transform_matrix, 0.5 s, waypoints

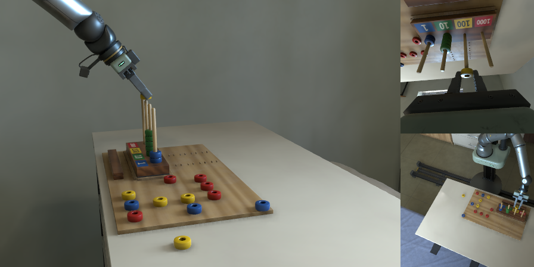R 527 461 197, 60 -1 -80, 1 100 0, 28. Base. Camera 352 -701 371, 26 93 -24, 96 -27 -2
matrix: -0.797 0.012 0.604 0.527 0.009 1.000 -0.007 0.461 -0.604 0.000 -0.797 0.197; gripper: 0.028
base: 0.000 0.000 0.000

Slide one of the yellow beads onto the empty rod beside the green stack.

matrix: -0.797 0.012 0.604 0.527 0.009 1.000 -0.007 0.460 -0.604 0.000 -0.797 0.117; gripper: 0.001
